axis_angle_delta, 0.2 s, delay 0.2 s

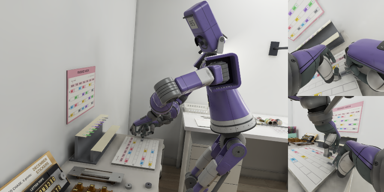R 405 111 25, 21 67 -72, 83 28 49, 0, tips 21 44 80, 17 47 124, 6 43 74, -10 40 66. L 428 148 34, 4 5 -100, -98 -17 -5, 10, tips 17 -29 106, 18 -65 108, 6 -43 74, -10 -40 66. Base. Camera 246 1287 519, 14 -97 -21, -98 -16 8

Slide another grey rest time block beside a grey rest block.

right position: -2.1 -0.5 0.9; rotation: -0.37 0.88 0.29 0.1; thumb: 0.0 0.0 0.0; index: 0.0 0.1 0.0; middle: 0.0 0.0 0.0; ring: 0.0 0.0 0.0
left position: 7.3 0.5 6.6; rotation: -0.02 -0.02 1.00 35.7; thumb: 0.0 0.0 0.0; index: 0.0 0.0 0.0; middle: 0.0 0.0 0.0; ring: 0.0 0.0 0.0
base: 0.0 0.0 0.0
